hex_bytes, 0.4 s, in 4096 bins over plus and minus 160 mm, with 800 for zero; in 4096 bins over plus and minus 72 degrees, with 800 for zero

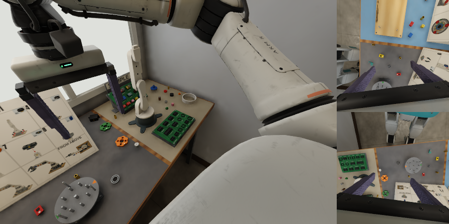R -191 235 235, 0 100 0, -77 0 -64, 128. L -421 350 -18, -1 100 1, -94 -1 34, 128. Base. Head -40 42. Camera 501, 0 66 75, 100 0 0

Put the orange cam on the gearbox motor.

800800800800800800000800800800800800800000B9E7FF7F1800800
